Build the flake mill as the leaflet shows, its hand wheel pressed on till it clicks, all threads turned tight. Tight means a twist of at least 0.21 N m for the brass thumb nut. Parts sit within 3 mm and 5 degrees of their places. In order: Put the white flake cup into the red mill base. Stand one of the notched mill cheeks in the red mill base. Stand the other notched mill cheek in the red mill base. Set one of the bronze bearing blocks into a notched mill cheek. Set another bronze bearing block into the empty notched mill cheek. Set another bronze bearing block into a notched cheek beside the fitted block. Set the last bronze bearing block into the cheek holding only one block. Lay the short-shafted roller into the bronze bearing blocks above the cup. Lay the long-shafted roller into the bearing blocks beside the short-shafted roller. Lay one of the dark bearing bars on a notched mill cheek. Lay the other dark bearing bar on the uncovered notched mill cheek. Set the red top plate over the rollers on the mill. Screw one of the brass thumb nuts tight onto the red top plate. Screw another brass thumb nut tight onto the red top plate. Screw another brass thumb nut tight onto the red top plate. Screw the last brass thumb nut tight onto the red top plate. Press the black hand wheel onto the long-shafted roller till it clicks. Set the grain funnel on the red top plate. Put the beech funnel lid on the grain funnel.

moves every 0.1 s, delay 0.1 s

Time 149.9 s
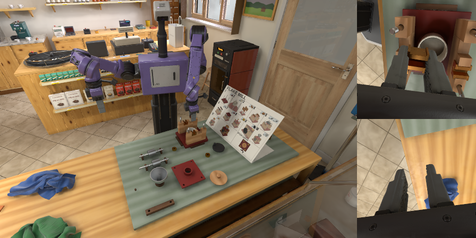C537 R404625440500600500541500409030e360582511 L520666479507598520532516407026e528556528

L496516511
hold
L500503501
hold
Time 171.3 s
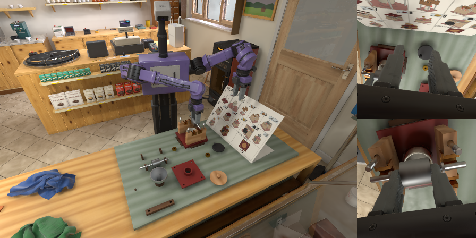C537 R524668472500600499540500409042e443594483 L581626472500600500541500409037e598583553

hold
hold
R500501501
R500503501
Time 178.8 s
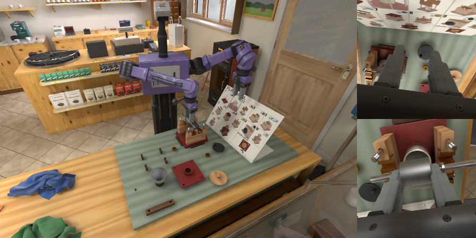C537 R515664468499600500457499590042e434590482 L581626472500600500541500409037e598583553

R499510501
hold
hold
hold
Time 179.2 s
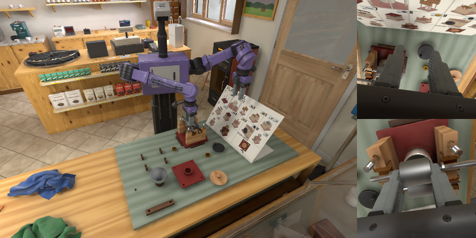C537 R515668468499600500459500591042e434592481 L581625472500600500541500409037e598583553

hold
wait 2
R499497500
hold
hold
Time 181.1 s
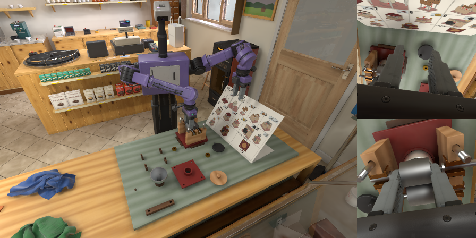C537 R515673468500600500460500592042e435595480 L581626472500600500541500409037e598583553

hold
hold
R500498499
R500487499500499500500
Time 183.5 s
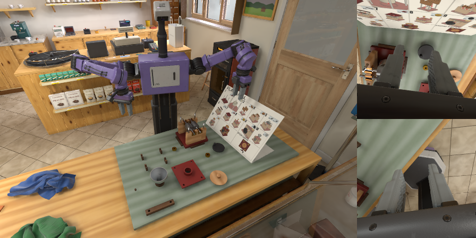C537 R425643457501600500403501524036e359588507 L581625472500600500541500409037e598583553

R429490491500477502500
R430490491500477502500e478528526
R430491491501477502500e481534521
R429491491501478501500e484537518
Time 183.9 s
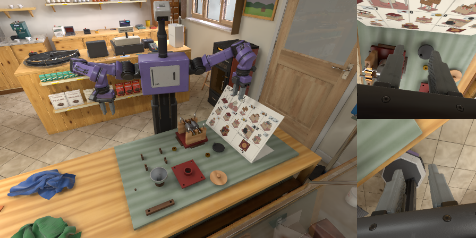C537 R402640455501600499400501498036e350597518 L581625472500600500541500409037e598583553

R428491491501478501500
R428490491500479501500
R429490492500479501500
R429490492500479501500
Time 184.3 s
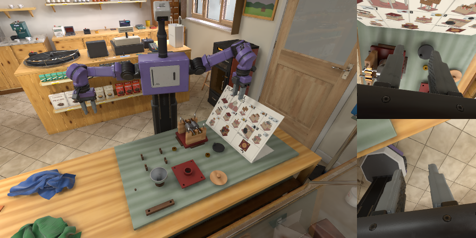C537 R379636452501600500404501474036e345608523 L581625472500600500541500409037e598583553

R429490492501479501500
R428491491501479502500
R428491491500480502500
R428490491500480501500
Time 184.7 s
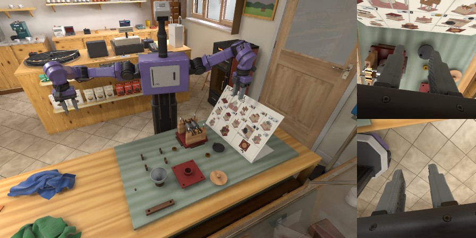C537 R356633449501600500412501452036e344611526 L581625472500600500541500409037e598583553

R428490491500481501500e504488492
R428489492500482501500
R429490491500482502500
R429490491500483502500
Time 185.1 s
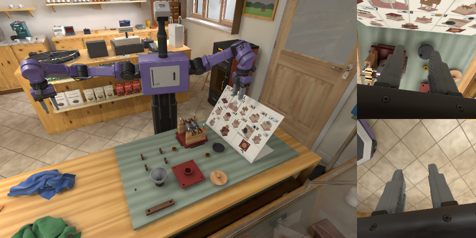C537 R336630447501600500423501436036e345607524 L581625472500600500541500409037e598583553

R431490491500484501500
R439490493500487501500
R450491494500490502500
R469494496499493502500
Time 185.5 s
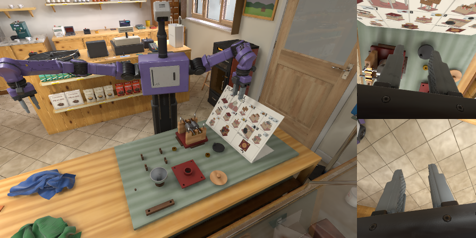C537 R312627444502600501437501422036e351598515 L581625472500600500541500409037e598583553

R484497497
hold
R498499499500500501500
hold
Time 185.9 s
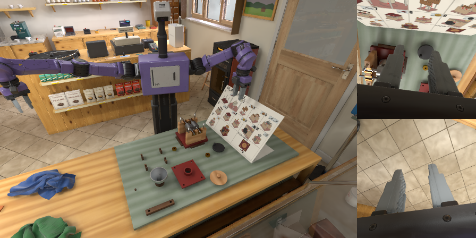C537 R306626443500600500441500419036e358595505 L581626472500600500541500409037e598583553

hold
hold
hold
hold
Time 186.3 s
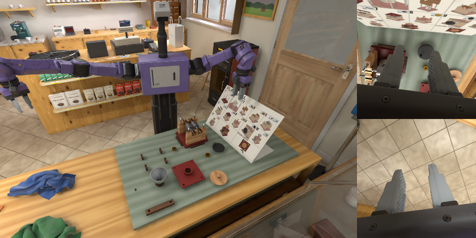C537 R306626443500600500441500420036e358595505 L581625472500600500541500409037e598583553

hold
B500500503
B500500508
B500500515
B500500522
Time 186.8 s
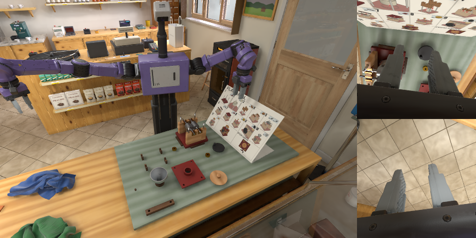C537 R307626441500600500442500419036e359595504 L582625473500600500542500409037e598583554

B500500529
L501500501 B500500535
R501500500 L501500501 B500500540
R501500499 L501500501 B500500545
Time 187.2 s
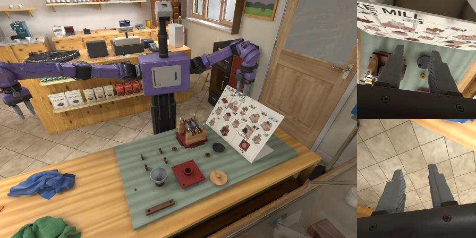C537 R320626428500600500449500414036e364595495 L590625483500600500550500413037e599583564

B500500551
L501500501 B500500556
R502499500 B500500561
B500500565
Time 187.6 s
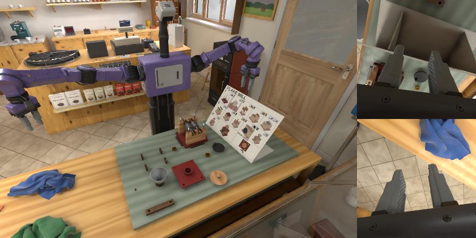C537 R343626406500600500462500407036e377595481 L603625502500600500562500422037e599583582

B500500570
B500500574
L500500501 B500500578
B500500581
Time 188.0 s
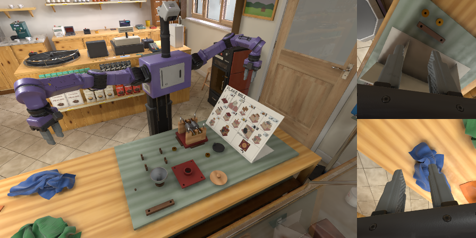C537 R380626384500600500481500402036e397595464 L615625530500600500577500436037e595583607

R501499500 B500500583
R501499500 B500500586
B500500588
B500500590
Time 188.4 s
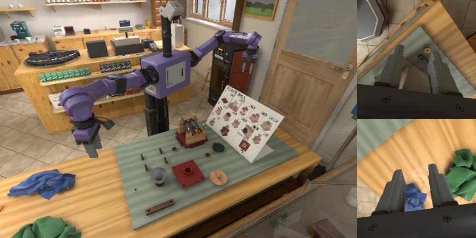C537 R428626368500600500505500400036e425595450 L621625566500600500590500456037e584583636

B500500590
B500500591
B500500591
B500500591
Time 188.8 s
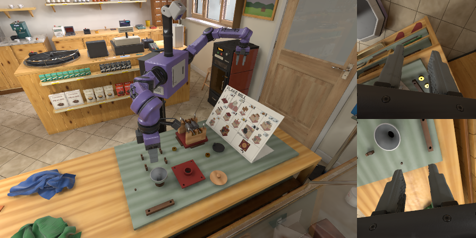C537 R482626364500600500531500405036e458595442 L618626604500600500598500480037e564583662

B500500590
B500500589
B500500587
B500500585
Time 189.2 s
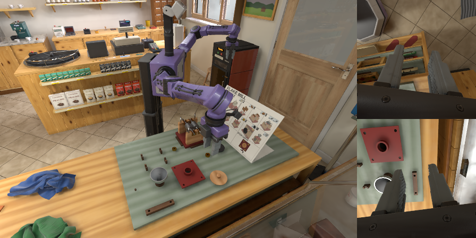C537 R535626373500600500554500416036e493595443 L606626641500600500600500506037e539583683

B500500582
B500500579
B500500575
B500500572
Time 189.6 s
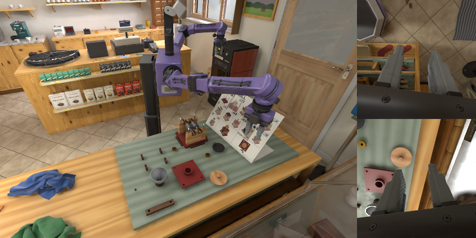C537 R580626394500600500572500431036e523595452 L587626670500600500596500529037e511583696

R499500499 B500500568
B500500563
B500500558
B500500553
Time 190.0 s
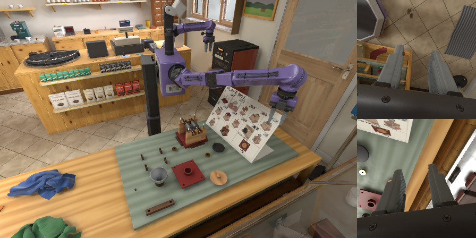C537 R612626418500600500584500445036e546595464 L566626690500600500589500546037e487583701

R499500499 B500500548
B500500542
L501500499 B500500536
B500500530
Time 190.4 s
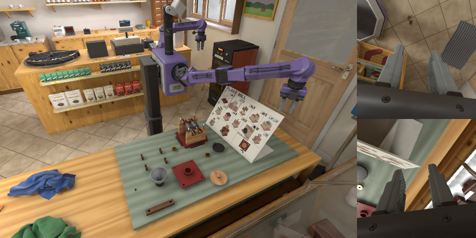C537 R632626437500600500590500457036e560595476 L550626702500600500582500558037e469583702

R500500499 B500500524
B500500518
R499500498 L501499499 B500500511
B499500505
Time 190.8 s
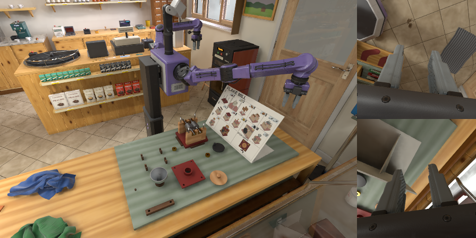C537 R640626448500600500593500463036e567595483 L542626707500600500578500563037e459583702

B492500501
B477500500
B461500500
B452500500
